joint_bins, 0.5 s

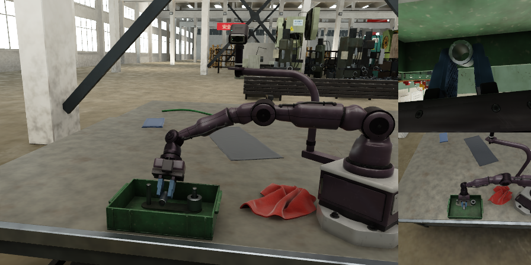R joints 49 83 -6 34 47 73 63, 448 -376 846, 45 43 -78, -73 68 -6, 22. Camera 906 404 1259, -58 -78 -24, -80 59 2

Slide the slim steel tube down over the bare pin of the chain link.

96 84 96 164 81 83 74 0
